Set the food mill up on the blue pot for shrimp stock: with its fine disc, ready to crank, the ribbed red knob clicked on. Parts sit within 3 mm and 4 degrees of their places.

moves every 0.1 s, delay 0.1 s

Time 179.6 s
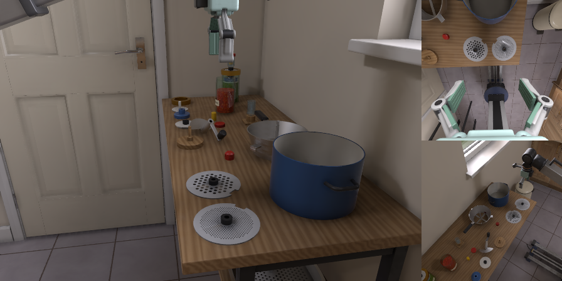C522 R506523406500600500517500402096e483474401

hold
B504500500
B515500500
B531500500
B546500500
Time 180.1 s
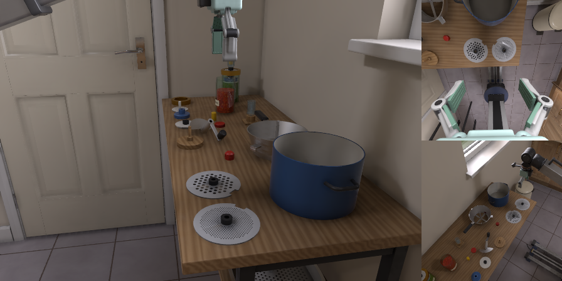C522 R511522407500600500517500402096e489474402

B556500500
B561500500
B561500500
B556500500
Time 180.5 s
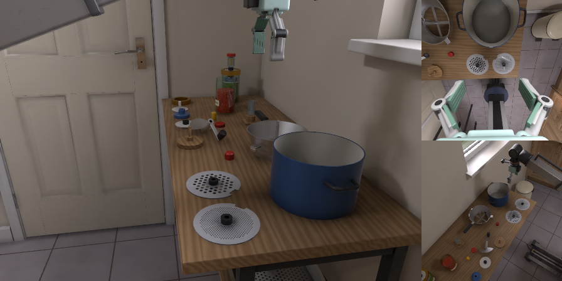C522 R533523411500600500517500402096e506474405

B547500500
B534500500
B519500500
hold
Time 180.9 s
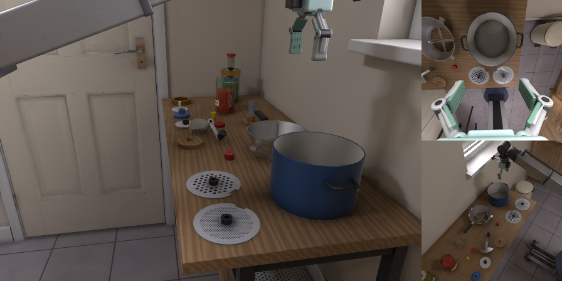C522 R551523414500600500517500402096e528474409

hold
hold
hold
hold
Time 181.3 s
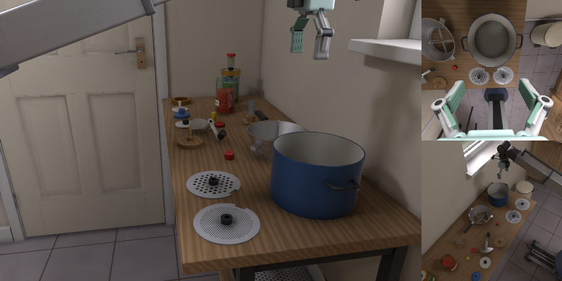C522 R550523414500600500517500402096e527474409

hold
R500506511500499500500
R501512522500498500500
R501520536500497500500
R502525545500496500500
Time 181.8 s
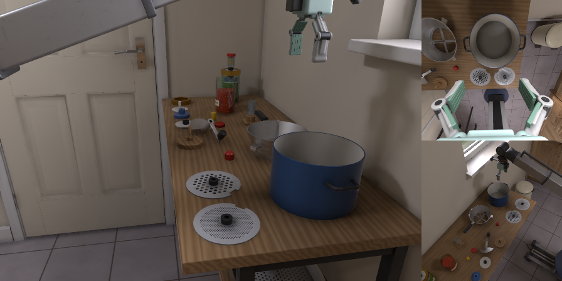C522 R551526420500600500519500402096e528477414

R502530551500495500500
R503533555500494500500
R502533556500494500500
R502534556500493500488
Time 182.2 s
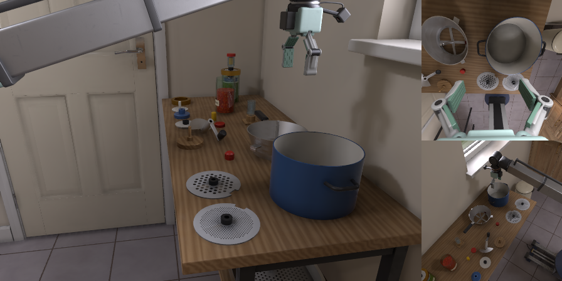C522 R552536437500600500525500403096e529486430

R502534556500493500500
R502535556501493500465
R502536556501494500500
R502536555501494500470
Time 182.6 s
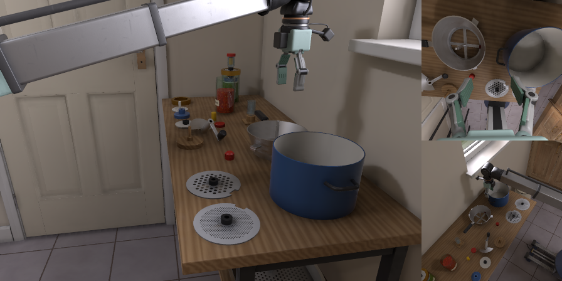C522 R552548456500600500533500406061e530496447

R502537554500494500500
R502537551500494500500
R502536546500495500500
R502533539500495500500
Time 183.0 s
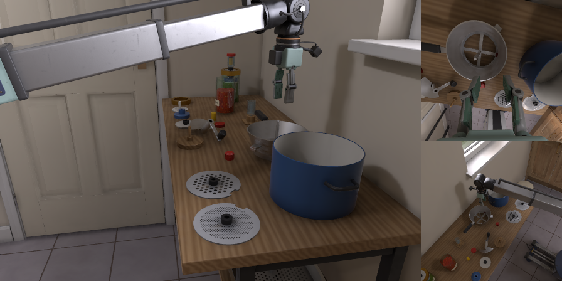C522 R553560474500600500539500408044e531507463

R501530529
R501526520
R500517511
hold
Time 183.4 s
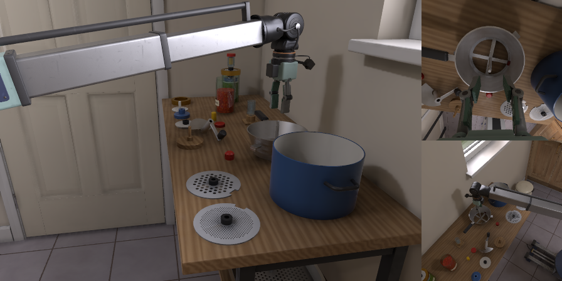C522 R553569482500600499542500409044e531514470

hold
hold
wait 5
R500507500
R500515500
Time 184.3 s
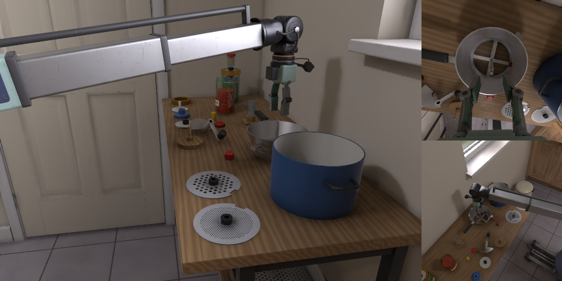C522 R553570482500600500542500409044e531516471

R500524500
R500529500
R500531500
R500530500
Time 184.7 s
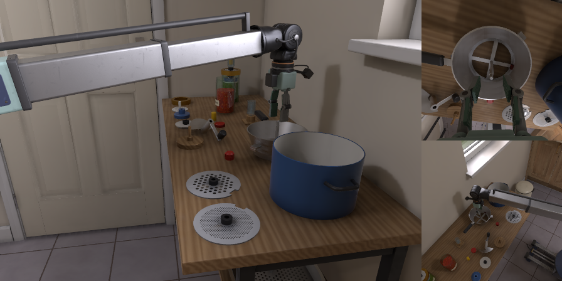C522 R553578482500600500542500409044e531524471

R500524500
R500518500
R500511500
R500506500
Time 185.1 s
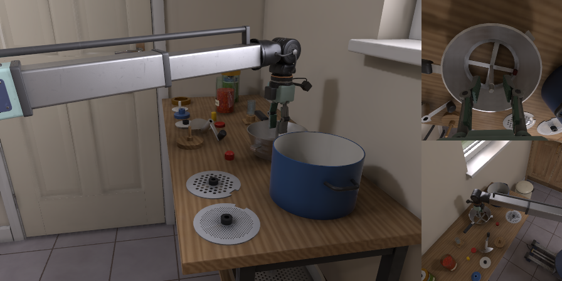C522 R553585482500600500542500409044e531529471

hold
R500501500500500500460
R500500500500500500460
R500500500500500500460
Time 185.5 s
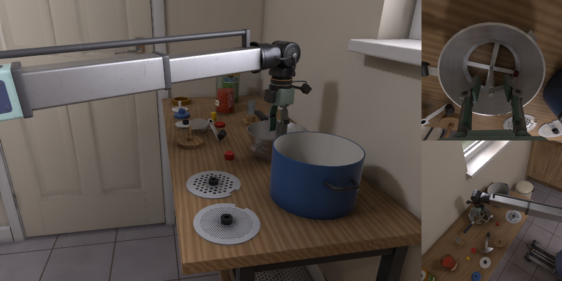C522 R553587482500600500542500409044e531531471

R500500500500500500460
R500500500500500500474
hold
hold
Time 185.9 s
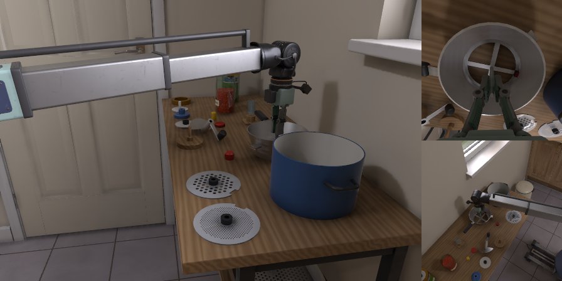C522 R553587482500600500542500409010e531531471

hold
R500493500500499500500
R500484500500497500500
R500470499500494500500
R500458497501490500500
R501447492501486500500
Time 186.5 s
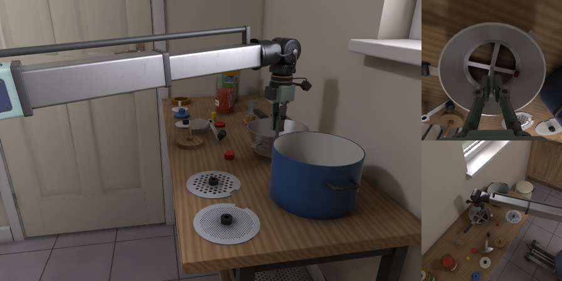C522 R553581482500600499546500411010e531524471

R502441486501482500500
R503438479500479500500
R503440472500477500500
R504446465500477500500
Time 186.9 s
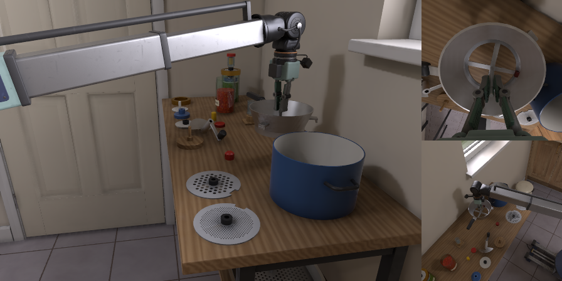C522 R554565478500600500561500420010e532511467

R505451459500477500500
R506459453500477500500
R506466449500477500500
R507473444500477500500
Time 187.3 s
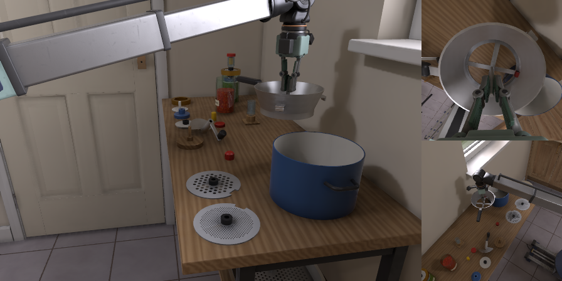C522 R556547464500600500582500443010e534494452

R507480442500477500500
R508487439500477500500
R508493437500477500500
R508500435500477500500
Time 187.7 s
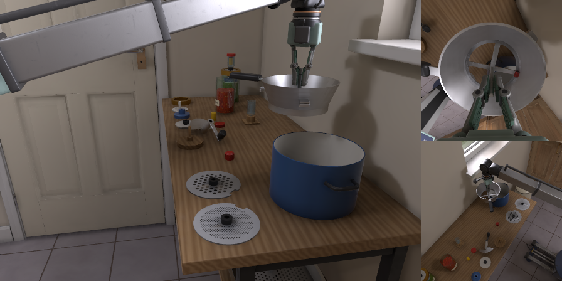C522 R558541444500600500594500467010e535489434

R508507436500478500500
R507514442500481500500
R506520451500484500500
R504523465500489500500
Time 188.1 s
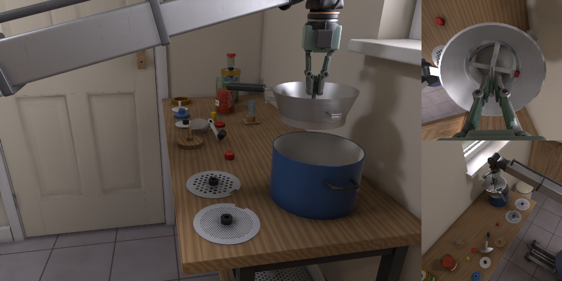C522 R561544423500600500600499491010e537493415

R503523477499493501500
R501516489
hold
R500501499500500500500
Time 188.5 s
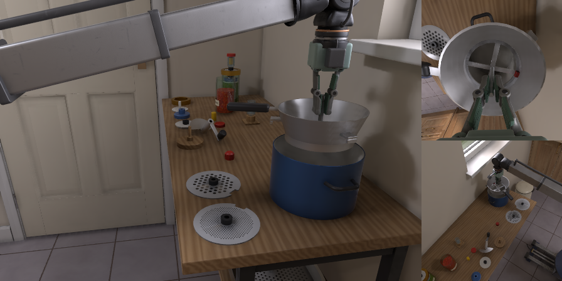C522 R562551416500600499600500499010e538498411

hold
hold
hold
R500504500501500501500
R501511499502500502500
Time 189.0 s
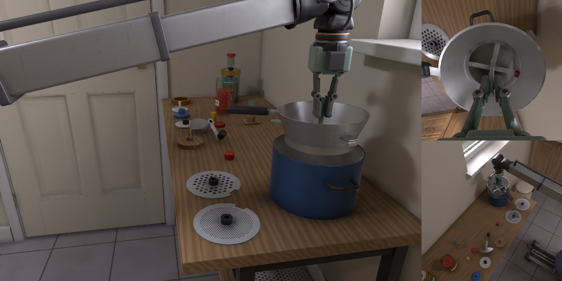C522 R562551415500600499600500499010e538499411

R501518499
R501521499
R499520500
R499518500
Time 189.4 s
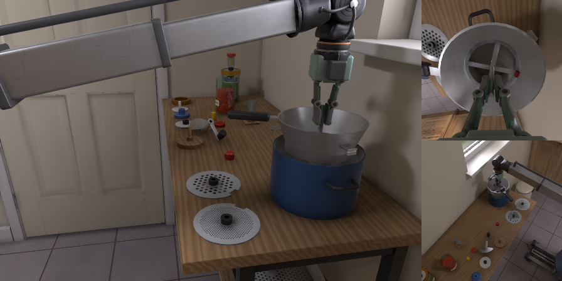C522 R563557415499600501600501499010e539505409

R499514500
R500511500
R500508500
R500506500
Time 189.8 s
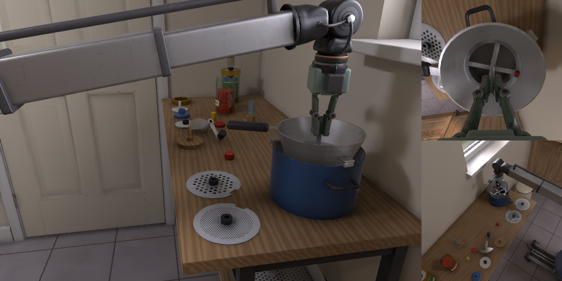C522 R562562415499600501600501499010e539509410

hold
R500502500
hold
hold
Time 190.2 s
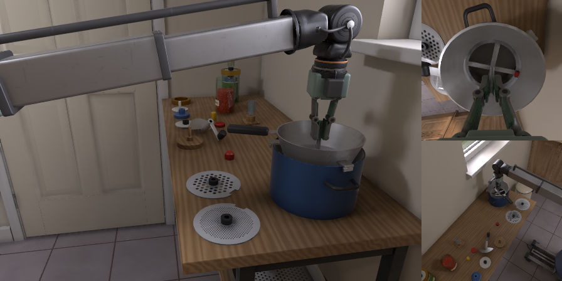C522 R562564415498600501600502499010e539511409

R500500500500500500534
hold
hold
hold
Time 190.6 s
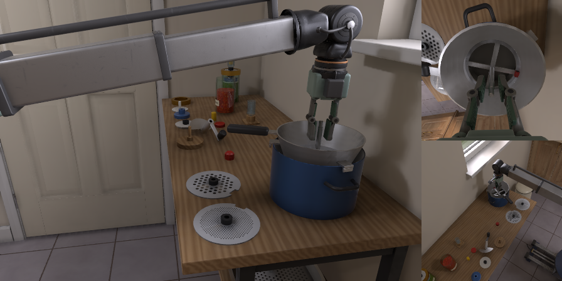C522 R562564415498600501600502499044e539511409

hold
hold
R500493500
R500480500
R496465498500497500500
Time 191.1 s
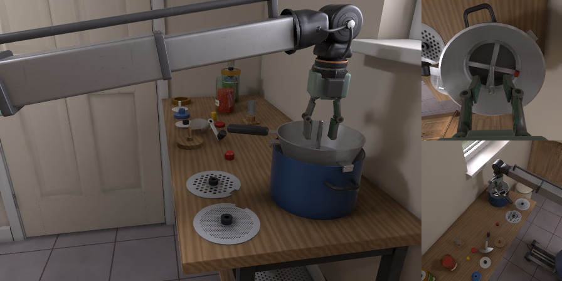C522 R562562415498600501600502499044e539509409

R489456495500493500500
R476459489500489500500
R462469481500486500500
R449485475500483500500
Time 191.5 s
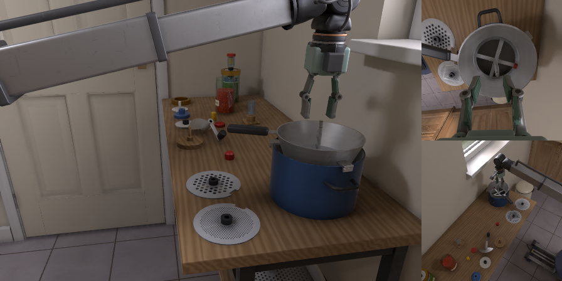C522 R556549412499600501600501510044e533497407

R442500471500481499500
R439515470500479499500
R440525470500479500500
R442533471500479500500
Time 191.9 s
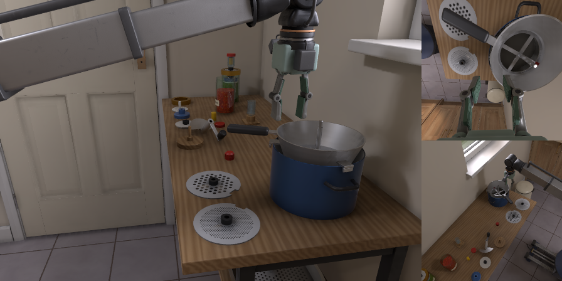C522 R536551402499600501595500532044e513500398

R446539473499479500500
R450546475499479500500
R454551477499480500500
R462553480500481500500
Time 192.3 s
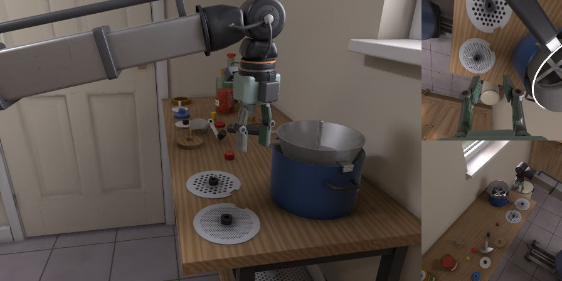C522 R519566393500600500584500554044e495513390

R470553485500484500500
R480549490500487500500
R488542495500491500500
R494530497
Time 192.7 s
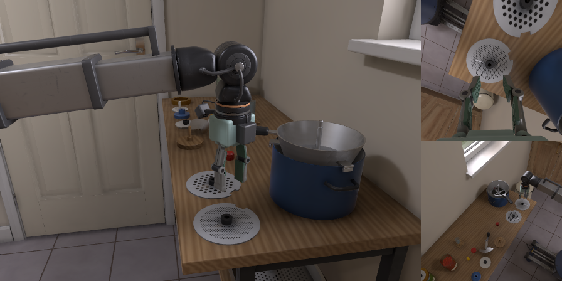C522 R511583389500600500574500568044e486528386

R498517499
hold
hold
hold
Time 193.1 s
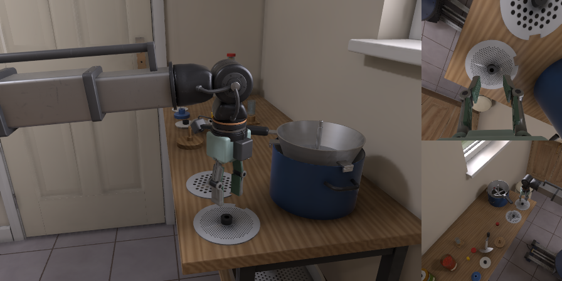C522 R510587389500600500573500569044e486532386

R499507500
R499515499
R499523499
R500525499
R500524499
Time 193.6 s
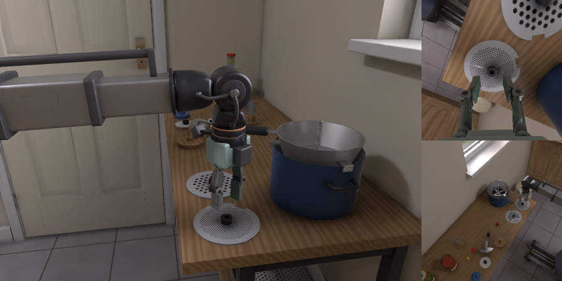C522 R510591389500600500573500569044e485535386

R500521500
R500515500
R500511500
R500507500
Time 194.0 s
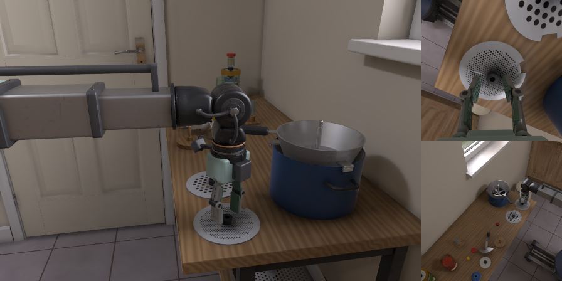C522 R510599389500600500573500569044e485542385

hold
hold
R500500500500500500460
R500500500500500500460
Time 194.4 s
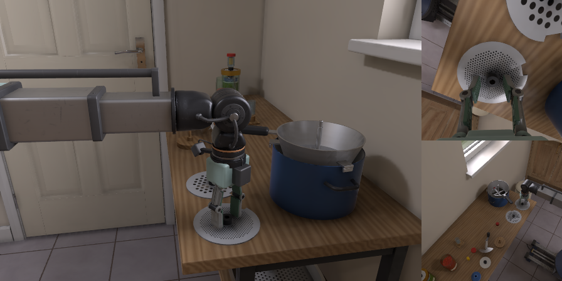C522 R510600388500600500573500569044e485543385

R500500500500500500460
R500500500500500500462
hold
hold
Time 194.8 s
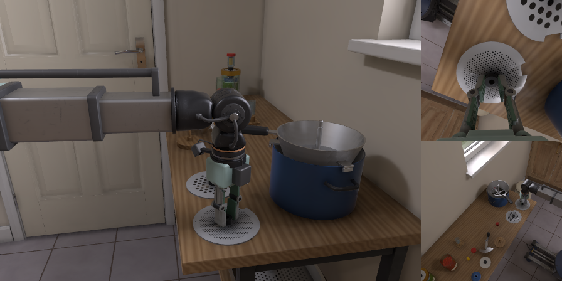C522 R510600388500600500573500569024e485543385

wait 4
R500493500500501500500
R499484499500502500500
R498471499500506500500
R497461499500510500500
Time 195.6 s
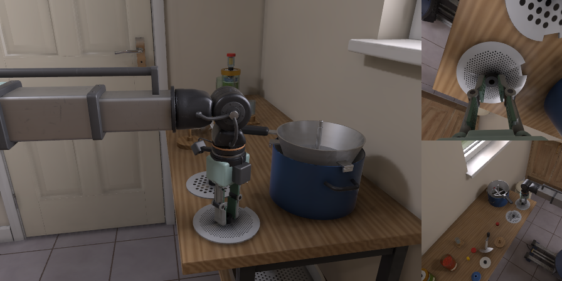C522 R510598388500600500573500568024e485541385

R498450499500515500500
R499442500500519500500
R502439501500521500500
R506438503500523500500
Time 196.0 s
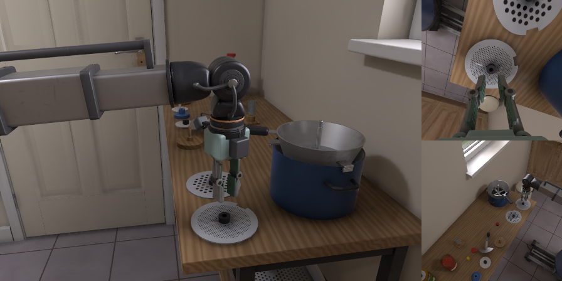C522 R509583388500600500583500556018e484528385

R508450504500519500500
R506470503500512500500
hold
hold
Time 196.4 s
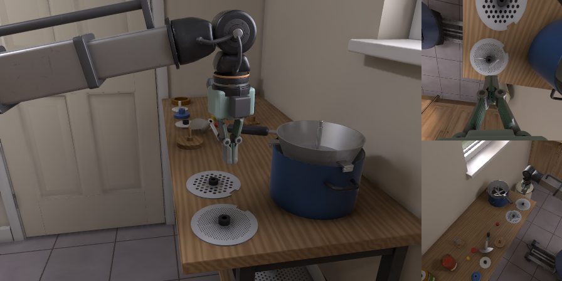C522 R511565389500600500593500536000e487513386

hold
R498510499500497500532
R497520499500494500540
R495532498500490500540
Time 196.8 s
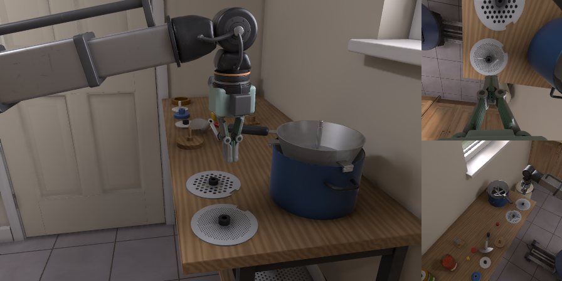C522 R511568389500600500592500538000e486515386

R495537498500487500540
R495539498500486500530
R495537498500487500500
R496533498500489500500
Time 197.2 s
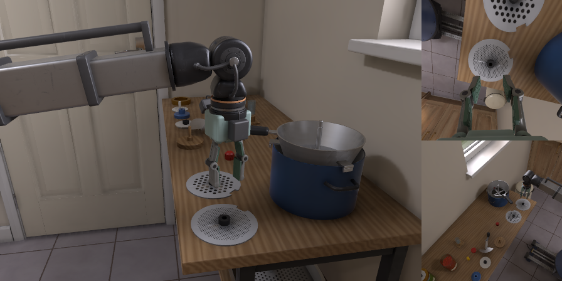C522 R509579388500600500587500550044e485523385

R498526499500492500500
R499517499
hold
hold
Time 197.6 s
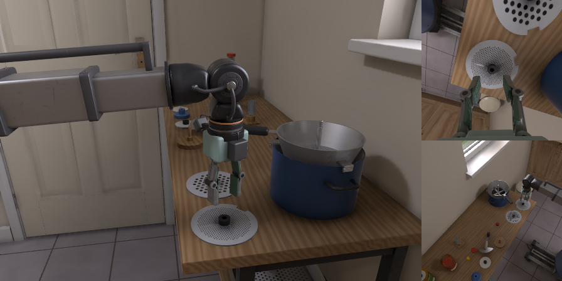C522 R509587388500600500582500557044e484532385

hold
hold
R500507500
R500515500
R500523500
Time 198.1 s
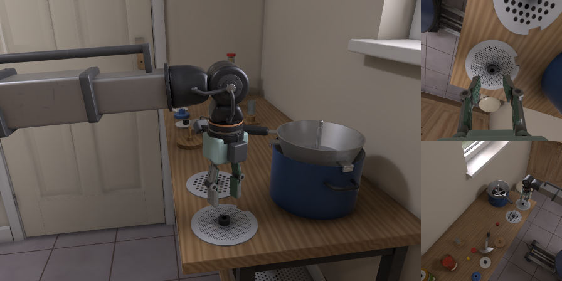C522 R508588388500600500582500557044e484532385

R500525500
R500524500
R500521500
R500515500
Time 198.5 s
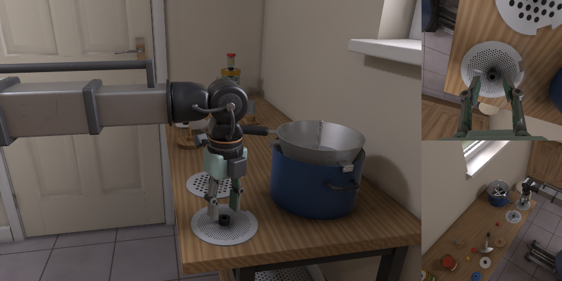C522 R508596388500600500582500557044e484539385

R500511500
hold
R500503500
hold
